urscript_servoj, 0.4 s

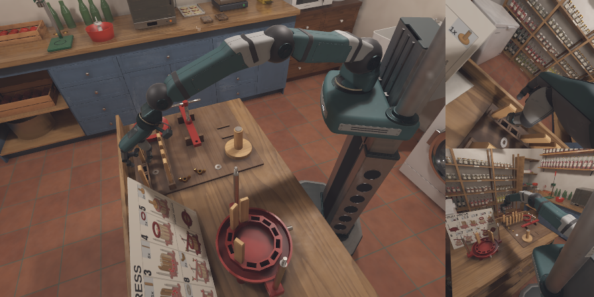R joints -31 67 42 33 -1, 728 421 185, 1 0 -100, 85 53 1, 22, tips 15 21 125, 15 73 125, 7 44 74. Torso joints 753. Base. Camera 330 876 774, 18 -68 -71, -98 -21 -5
servoj([-0.5439, 1.1684, 0.7408, 0.5758, -0.0156])
rq_move(196)
set_thumb([0.015, 0.021, 0.125])
set_index([0.015, 0.073, 0.125])
set_middle([0.007, 0.044, 0.074])
set_torso([0.753])
set_base([0.000, 0.000, 0.0000])

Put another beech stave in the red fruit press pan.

servoj([-0.5326, 1.2291, 0.6380, 0.6084, -0.0225])
set_base([0.000, 0.000, -0.0001])
